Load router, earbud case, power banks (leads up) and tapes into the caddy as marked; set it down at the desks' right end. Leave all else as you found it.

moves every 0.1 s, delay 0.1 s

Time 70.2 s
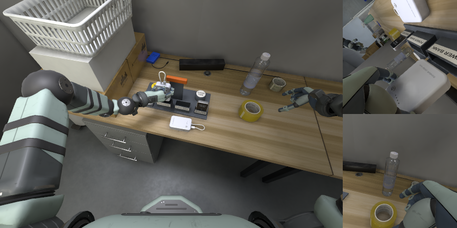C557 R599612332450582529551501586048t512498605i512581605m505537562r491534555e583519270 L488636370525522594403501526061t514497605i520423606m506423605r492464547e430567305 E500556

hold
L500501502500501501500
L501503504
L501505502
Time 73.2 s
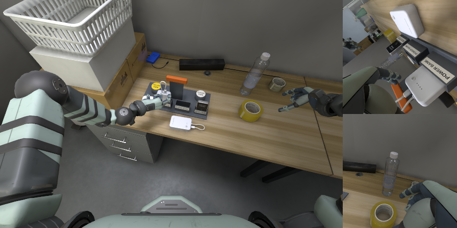C557 R599612333450582529551501586048t512498605i512581605m505537562r491534555e583519271 L480640362506530595400500506081t512509604i520412605m506413605r492466554e426565304 E500556

L488498494493482500500r500500502
L487499495493482499500
L486501495494483499500
L484502496494483499500
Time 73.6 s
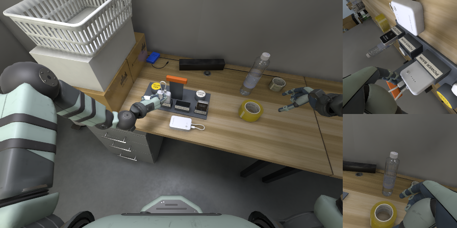C557 R599612333450582529551501586048t512498605i512581605m505537562r491534555e583519271 L475640360485538591401500484081t513508604i520414605m506413605r492466555e425560303 E500556

L481502496493483499500e488494495
L478501497493483498500
L474501497494483497500
L471501497494482497500
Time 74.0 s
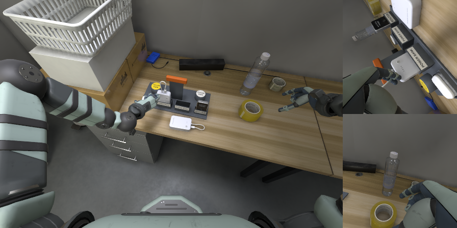C557 R599612333450582529551501586048t512498605i512581605m505537562r491534555e583519271 L466641359465547581408500460081t513508604i520414605m506413605r492466555e420557300 E500556

L467501497494482497500e473505490
L465501498494483497500e469510488
L462502497494483496500
L462502497495484496500
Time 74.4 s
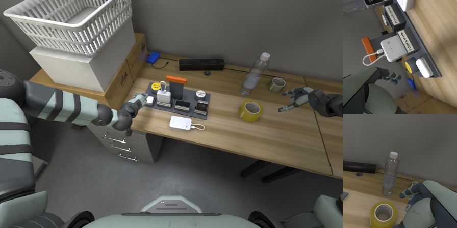C557 R599612333450582529551501586048t512498605i512581605m505537562r491534555e583520271 L452643358449556566421500439081t513508604i520414605m506413605r492466555e408560296 E500556

L470502498497488497500
L480501499498492499500
L490500499
L497500499499499500500
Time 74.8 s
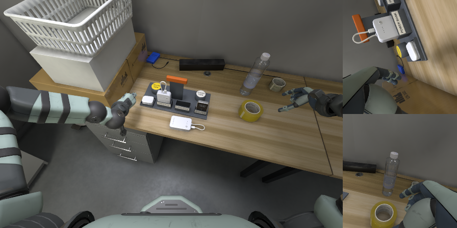C557 R599612333450582529551501586048t512498605i512581605m505537562r491534555e583520271 L442643357443559557429500429081t513508604i520414605m506413605r492466555e403562293 E500556

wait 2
L499499499
hold
B499498499
B498492497
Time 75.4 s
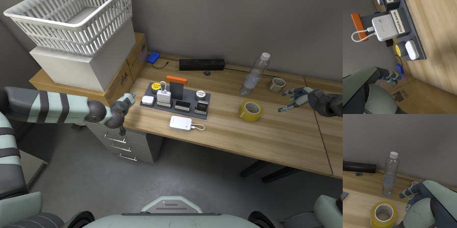C557 R599612333450582529551501586048t512498605i512581605m505537562r491534555e583520271 L442644357443559557429500429081t513508604i520414605m506413605r492466555e403562292 E500556

B496483494
B493473491
B491464487
B489456484
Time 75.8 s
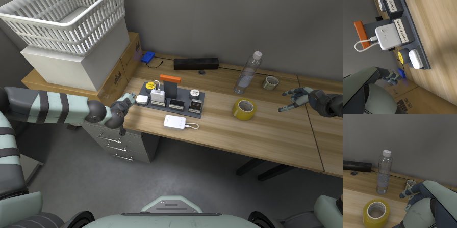C557 R599612332451582529551500586048t512498605i512581605m505537562r491534555e584520270 L443644357443560557429500429081t513508604i520414605m506413605r492466555e404561292 E500556

B487450482
B485444480
B483439478
B482435477
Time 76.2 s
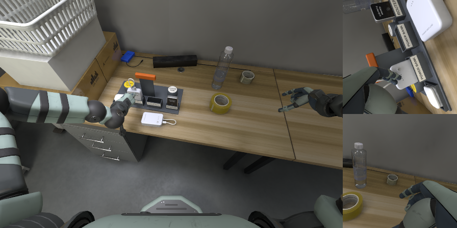C557 R599612332450582529551501586048t512498605i512581605m505537562r491534555e584520270 L442644357443560557429500429081t513508604i520414605m506413605r492466555e404561292 E500556

B482434476
B482433475
B482433475
B482434476
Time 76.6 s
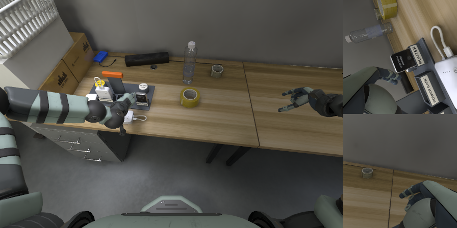C557 R599612333450582529551501586048t512498605i512581605m505537562r491534555e583520271 L442643357443559557429500429081t513508604i520414605m506413605r492466555e403561292 E500556

B483437478
B485442479
B486448481
B488454483
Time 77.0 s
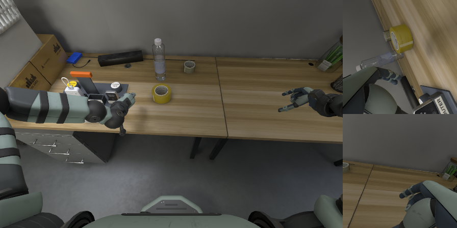C557 R598612333450582529551501586048t512498605i512581605m505537562r491534555e582520271 L442643357443559557429499429081t513508604i520414605m506413605r492466555e402562293 E500556

B490462486
B492470489
B494479492
B497488496
